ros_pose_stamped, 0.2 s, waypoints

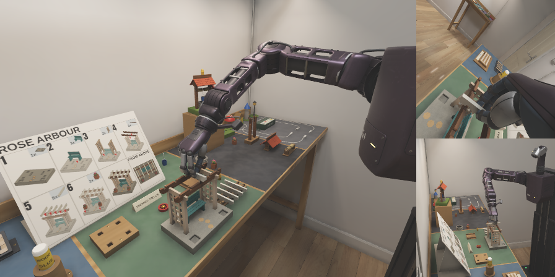R 499 32 174, 4 6 -100, 39 92 7, 1, tips 13 33 104, 21 46 105, 6 47 105, -8 34 48, -17 32 45. Base. Camera 285 479 471, 33 -86 -38, -94 -35 -3
pose: {position: {x: 0.4993, y: 0.0322, z: 0.1742}, orientation: {x: 0.201, y: 0.979, z: 0.034, w: 0.016}}
gripper: {position: 0.0011}
thumb: {thumb_x: 0.0125, thumb_y: 0.0329, thumb_z: 0.1037}
index: {index_x: 0.0206, index_y: 0.0459, index_z: 0.1054}
middle: {middle_x: 0.0060, middle_y: 0.0472, middle_z: 0.1049}
ring: {ring_x: -0.0080, ring_y: 0.0342, ring_z: 0.0480}
little: {little_x: -0.0172, little_y: 0.0318, little_z: 0.0452}
base: {forward: 0.0000, left: 0.0000, turn_left: 0.000}

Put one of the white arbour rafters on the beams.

pose: {position: {x: 0.5004, y: 0.0310, z: 0.1737}, orientation: {x: 0.205, y: 0.978, z: 0.030, w: 0.016}}
gripper: {position: 0.0006}
thumb: {thumb_x: 0.0145, thumb_y: 0.0481, thumb_z: 0.0977}
index: {index_x: 0.0179, index_y: 0.0384, index_z: 0.1019}
middle: {middle_x: 0.0046, middle_y: 0.0393, middle_z: 0.1009}
ring: {ring_x: -0.0081, ring_y: 0.0344, ring_z: 0.0475}
little: {little_x: -0.0167, little_y: 0.0318, little_z: 0.0455}
base: {forward: 0.0000, left: 0.0001, turn_left: 0.000}
